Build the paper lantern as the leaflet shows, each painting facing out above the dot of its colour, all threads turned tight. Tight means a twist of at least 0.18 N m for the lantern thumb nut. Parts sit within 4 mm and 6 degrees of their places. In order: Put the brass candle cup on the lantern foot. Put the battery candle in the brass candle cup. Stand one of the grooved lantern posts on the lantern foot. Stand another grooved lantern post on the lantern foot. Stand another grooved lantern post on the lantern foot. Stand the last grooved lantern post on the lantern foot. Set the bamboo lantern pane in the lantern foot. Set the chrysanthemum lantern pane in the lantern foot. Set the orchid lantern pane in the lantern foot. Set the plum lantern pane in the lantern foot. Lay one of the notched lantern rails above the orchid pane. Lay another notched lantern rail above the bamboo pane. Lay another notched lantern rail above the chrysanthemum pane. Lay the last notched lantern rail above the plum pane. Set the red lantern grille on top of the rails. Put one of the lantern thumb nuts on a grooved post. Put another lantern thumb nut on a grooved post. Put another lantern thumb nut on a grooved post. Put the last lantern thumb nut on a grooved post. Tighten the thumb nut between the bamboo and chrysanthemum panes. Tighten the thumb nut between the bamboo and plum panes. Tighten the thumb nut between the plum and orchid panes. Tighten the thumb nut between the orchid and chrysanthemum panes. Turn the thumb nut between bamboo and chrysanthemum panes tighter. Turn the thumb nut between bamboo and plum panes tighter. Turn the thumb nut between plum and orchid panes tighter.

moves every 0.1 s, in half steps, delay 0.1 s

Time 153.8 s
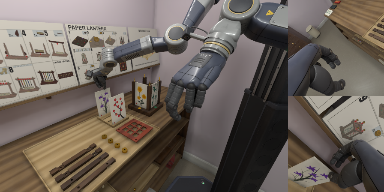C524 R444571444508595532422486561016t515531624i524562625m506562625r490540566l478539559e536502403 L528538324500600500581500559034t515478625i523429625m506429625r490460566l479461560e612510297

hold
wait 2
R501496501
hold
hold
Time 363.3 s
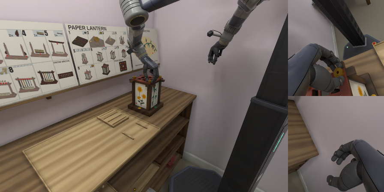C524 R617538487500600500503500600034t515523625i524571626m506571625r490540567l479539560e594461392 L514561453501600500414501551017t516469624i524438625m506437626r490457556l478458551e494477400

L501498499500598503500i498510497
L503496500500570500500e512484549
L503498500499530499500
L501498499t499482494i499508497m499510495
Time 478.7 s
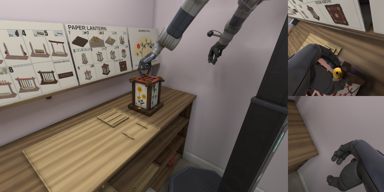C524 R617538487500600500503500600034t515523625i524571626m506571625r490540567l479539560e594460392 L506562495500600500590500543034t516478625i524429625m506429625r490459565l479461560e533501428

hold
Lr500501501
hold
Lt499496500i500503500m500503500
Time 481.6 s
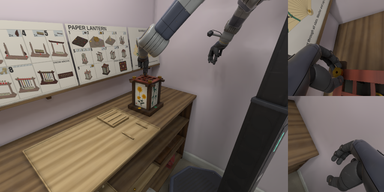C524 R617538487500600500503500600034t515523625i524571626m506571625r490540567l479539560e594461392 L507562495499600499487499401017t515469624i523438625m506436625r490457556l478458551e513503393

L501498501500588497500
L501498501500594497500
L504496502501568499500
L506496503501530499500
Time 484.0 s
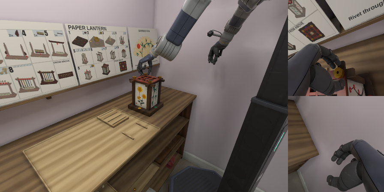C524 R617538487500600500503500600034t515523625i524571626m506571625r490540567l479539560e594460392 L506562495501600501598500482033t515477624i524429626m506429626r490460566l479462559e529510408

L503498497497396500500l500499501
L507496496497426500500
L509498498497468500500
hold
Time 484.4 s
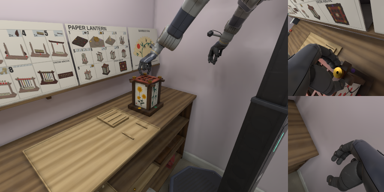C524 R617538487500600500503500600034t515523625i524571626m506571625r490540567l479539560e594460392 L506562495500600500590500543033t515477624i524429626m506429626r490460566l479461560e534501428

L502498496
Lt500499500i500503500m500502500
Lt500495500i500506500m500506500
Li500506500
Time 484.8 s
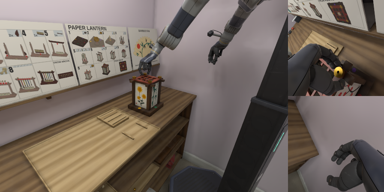C524 R617538487500600500503500600034t515523625i524571626m506571625r490540567l479539560e594460392 L507562495500600500590500544031t515477624i524431626m506430626r490460566l479461560e534501429

Lt500496500i500506500m500506500
Lt500496500i500507500m500506500
Lt500496500i500501499m500506499
Lt500499500m500501499
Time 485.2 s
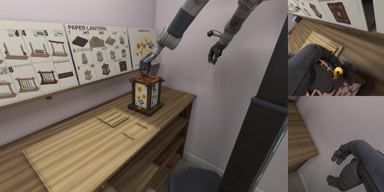C524 R617538487500600500503500600034t515523625i524571626m506571625r490540567l479539560e594460392 L506562495500600500590500544020t515472624i524436626m506437626r490460566l479461560e534501429

Lt500494498i499506498m500503498l500500499
Lt501488496i499511498m500506497r500500497l500500497
Lt501487496m500508497l501500497
Lr500500497
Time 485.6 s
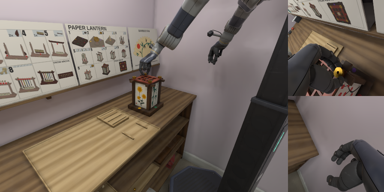C524 R617538487500600500503500600034t515523625i524571626m506571625r490540567l479539560e594460392 L506562495500600500590500543018t515470624i525437626m506438625r490460564l479461558e534501429

L503498500500512500500t501486496i498510497r500500497l501499498e491502490
L503498500500528500500t501485496m499508497r500500497l500500498
L503500500500554500500t502484496i497511497r500500497l500500498
L503500500500582500500t502482494i497512496m500509496r500500497l500500498
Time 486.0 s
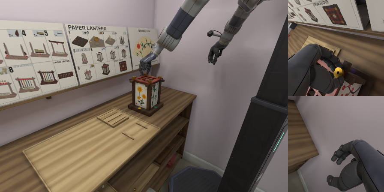C524 R617538487500600500503500600034t515523625i524571626m506571625r490540567l479539560e594460392 L506562495500600499596500529017t515470624i525438626m506438625r490460561l479460555e533502426

L504498499501596499500t502482494m500509496l500499498
L504500499501600499500r500499498l500499498e483532404
L504500499500600500500l500499498
L504500499500600500500
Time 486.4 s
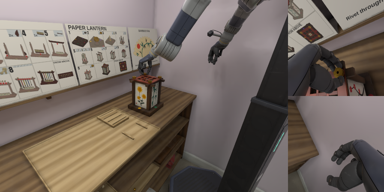C524 R617538486500600500503500600034t515523625i524571626m506571625r490540567l479539560e594460392 L506562495500600499591499459016t516470624i524438626m506439625r491460558l479459552e529510407

L503498500500600500500r499499499l500499499e480504437
L503498500500598500500
L503498500501594499500
L504498499501590499500t500482494m500508497r500499499e440462487
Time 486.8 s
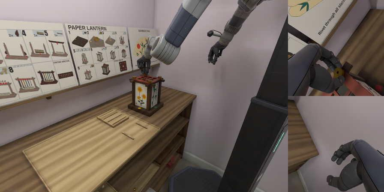C524 R617538487500600500503500600034t515523625i524571626m506571625r490540567l479539560e594461392 L507562495500600499540499408016t517470624i524438626m505439625r490459557l478458551e524511394

L503500497500588500500
L503500497500586500500
L504500499500584497500
L504500499500588497500t498482494r500499499
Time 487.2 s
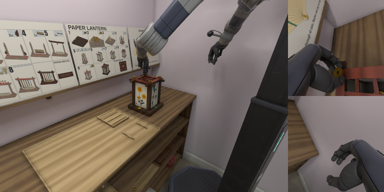C524 R617538487500600500503500600034t515523625i524571626m506571625r490540567l479539560e594461392 L506562495499600499475499403016t517470624i524438626m505439625r490458556l478458551e512502394

L504498499500590500500
L506498500501564499500
L506498500501526499500
L506498497500506500500
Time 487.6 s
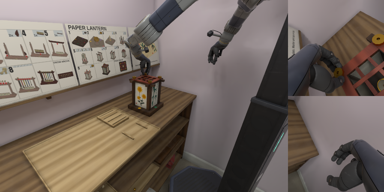C524 R617538487500600500503500600034t515523625i524571626m506571625r490540567l479539560e594461392 L506562495500600500430500428016t517470624i524438626m505440625r490457556l478458551e508494407

hold
L504498499
hold
Lt498484495i499510497m501506498
Lt499493498i499504499m500502499
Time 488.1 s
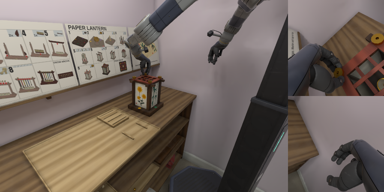C524 R617538487500600500503500600034t515523625i524571626m506571625r490540567l479539560e594460392 L506562495500600499430500429016t517470624i524438626m505440625r490457556l478458551e508494408

Lt500501500i500499500m500499500
Lt500502500i499498500m500498500
Lt500502500i500497500m500497500
Lt500503500i500496500m500496500
Lt499507500i500492500m500491500r500501504l500502502
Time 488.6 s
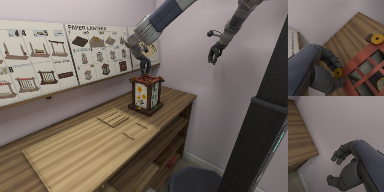C524 R617538487500600500503500600034t515523625i524571626m506571625r490540567l479539560e594460392 L506562495500600499430500429022t517473624i524436626m505437625r490457556l478458551e508494408

Ll501503503
Lt499502500m501495500r500502507l500501504
Lt499499500l500500503
Li500500499r500500503l500500502
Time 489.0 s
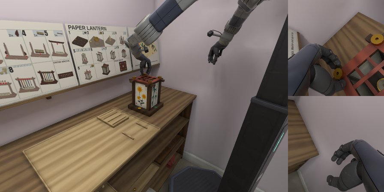C524 R617538487500600500503500600034t515523625i524571626m506571625r490540567l479539560e594460392 L507562495500600499430500429035t516479624i524428626m506429625r490459560l479461554e508494408

Lr500500502l500500502
Lr500500502
Ll500500502
Lr500500502
Ll501500502
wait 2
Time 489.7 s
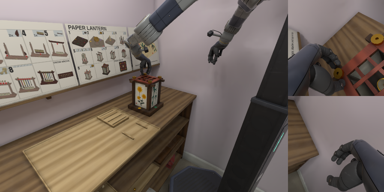C524 R617538487500600500503500600034t515523625i524571626m506571625r490540567l479539560e594460392 L506562495500600499430500429034t515478624i524429625m506428625r490459566l479460559e508494408

L504496499
hold
hold
L504478499
L503460500500496500500
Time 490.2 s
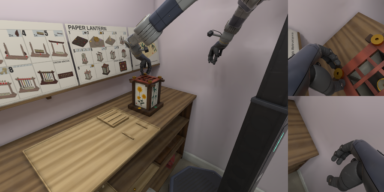C524 R617538487500600500503500600034t515523625i524571626m506571625r490540567l479539560e594460392 L507562495500600499430500429034t515478624i524429625m506428625r490459566l479460559e508494408

L497464494500482500500
L495480486500464500500e495510453
L490492480500438500500e504524431
L486498472500418500500
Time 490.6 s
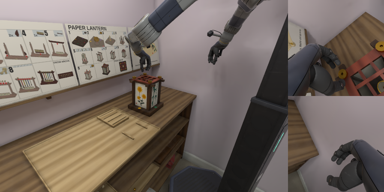C524 R617538487500600500503500600034t515523625i524571626m506571625r490540567l479539560e594460392 L505555493500600499445499416034t515478624i524429625m506428625r490459566l479460559e507496397

L486500470500410500500
L486500472500408500500
L486500475499408501500
L484500474500408503500
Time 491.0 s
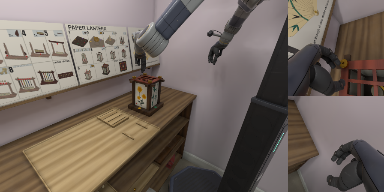C524 R617538486500600500503500600034t515523625i524571626m506571625r490540567l479539560e594460392 L502555488501600500501500400034t515478624i524429625m506428625r490459566l479460559e513504386

L483500472500408503500
L481502471499406501500
L483502470497406500500e537518526
L483504470497408500500e514506533
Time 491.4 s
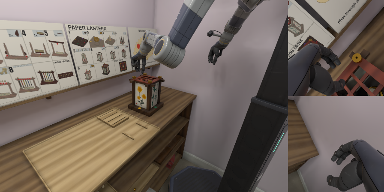C524 R617538487500600500503500600034t515523625i524571626m506571625r490540567l479539560e594460392 L497555482500600500565500424034t515478624i524429625m506428625r490459566l479460559e528513385

L483504470499408501500e499498544
L483504470499406501500e491492552
L483502470497406500500e485486560
L484502471497410500500e483480564
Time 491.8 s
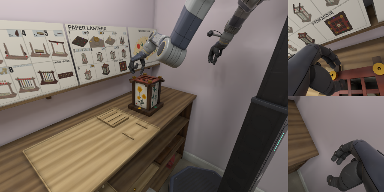C524 R617538487500600500503500600034t515523625i524571626m506571625r490540567l479539560e594460392 L493556476500600501599500484034t515478624i524429625m506428625r490459566l479460559e529514393

L488500475497426500500
L492500483497444500500
L499500490497468500500
hold
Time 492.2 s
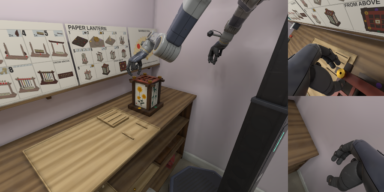C524 R617538487500600500503500600034t515523625i524571626m506571625r490540567l479539560e594460392 L489556471500600501592500539034t515478624i524429625m506428625r490459566l479460559e527510403

L503498497
hold
L501500499
L503510500
